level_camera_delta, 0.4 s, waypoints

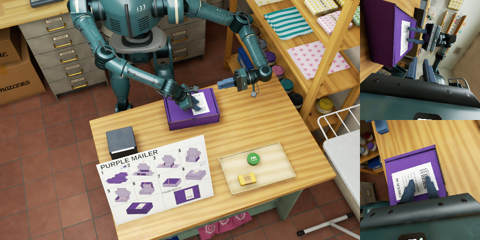R 33 1475 1025, 57 81 13, 17 3 -98, 29. L 140 1410 1088, -97 15 -18, -14 -99 -4, 16. Base. Camera 2442, -3 84 54, 100 3 0

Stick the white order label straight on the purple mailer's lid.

R499511500511500503501 L501501499500500500500 B500500500
